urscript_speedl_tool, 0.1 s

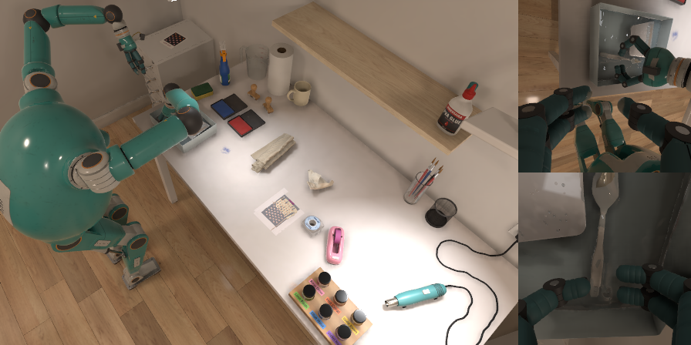R -369 1275 1157, -20 96 22, -73 0 -68, 23, tips 0 -22 129, 12 18 130, -12 19 130. L -479 1075 1261, 32 88 -35, 60 -47 -64, 26, tips 0 22 145, 12 -21 147, -12 -21 147. Base. Camera 1305, 2 82 57, 100 -3 0

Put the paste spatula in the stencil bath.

speedl(in_tool([0.000, 0.000, 0.000, 0.00, 0.00, 0.00]), a=5) # right
rq_move(202) # right
set_thumb([0.000, 0.000, 0.000]) # right
set_index([0.000, 0.000, 0.000]) # right
set_middle([0.000, 0.000, 0.000]) # right
speedl(in_tool([0.000, 0.000, 0.000, 0.00, 0.00, 0.00]), a=5) # left
rq_move(202) # left
set_thumb([0.000, 0.000, 0.000]) # left
set_index([0.000, 0.000, 0.000]) # left
set_middle([0.000, 0.000, 0.000]) # left
set_base([0.000, 0.000, 0.00])
